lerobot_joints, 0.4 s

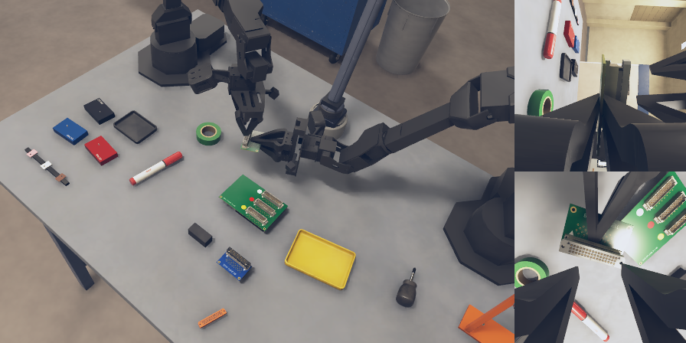R joints 64 12 87 -4 77 111, 261 -88 160, 9 3 -100, 72 69 8, 32. L joints 73 28 118 6 -54 -94, 240 -66 114, 37 -93 -3, 0 -3 100, 0. Camera 780 241 811, -54 -29 -79, -57 82 9
{"right_j1.pos": 64.0, "right_j2.pos": 12.3, "right_j3.pos": 86.6, "right_j4.pos": -3.8, "right_j5.pos": 77.4, "right_j6.pos": 110.6, "right_grip.pos": 48, "left_j1.pos": 73.1, "left_j2.pos": 27.6, "left_j3.pos": 117.7, "left_j4.pos": 5.7, "left_j5.pos": -53.8, "left_j6.pos": -93.9, "left_grip.pos": 1}

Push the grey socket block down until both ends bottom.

{"right_j1.pos": 60.4, "right_j2.pos": 12.9, "right_j3.pos": 87.0, "right_j4.pos": 3.1, "right_j5.pos": 77.0, "right_j6.pos": 126.8, "right_grip.pos": 48, "left_j1.pos": 73.1, "left_j2.pos": 27.6, "left_j3.pos": 117.7, "left_j4.pos": 5.7, "left_j5.pos": -53.7, "left_j6.pos": -93.9, "left_grip.pos": 0}
